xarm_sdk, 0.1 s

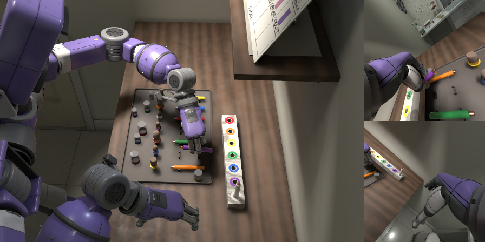R 430 -301 262, 0 0 -100, 100 -1 0, 96, tips 15 -12 123, 21 106 124, 4 106 125, -13 107 122. L 547 15 82, 14 -17 -97, -7 98 -19, 8, tips 15 -33 124, 24 -55 125, 6 -57 124, -10 -41 57. Base. Camera 422 -679 1055, 8 64 -77, 99 -14 -1
right.set_servo_cartesian([430.2, -300.5, 262.0, -179.8, 0.2, 89.7])
right.set_gripper_position(850)
right.move_thumb(15.0, -12.0, 123.1)
right.move_index(21.1, 105.7, 124.2)
right.move_middle(4.0, 106.3, 125.3)
right.move_ring(-12.5, 106.7, 121.6)
left.set_servo_cartesian([547.0, 14.7, 82.3, -169.2, 7.2, -174.4])
left.set_gripper_position(70)
left.move_thumb(14.7, -33.1, 124.0)
left.move_index(24.1, -55.4, 125.4)
left.move_middle(6.2, -56.6, 123.9)
left.move_ring(-9.8, -41.3, 56.9)
base.move(0.0, 0.0, 0.0)

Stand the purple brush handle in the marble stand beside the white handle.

left.set_servo_cartesian([555.7, 6.3, 92.4, -166.0, 0.5, -168.6])
left.set_gripper_position(0)
left.move_thumb(16.0, -45.3, 120.2)
left.move_index(22.3, -47.8, 122.7)
left.move_middle(5.9, -52.4, 122.1)
left.move_ring(-9.8, -41.5, 56.4)
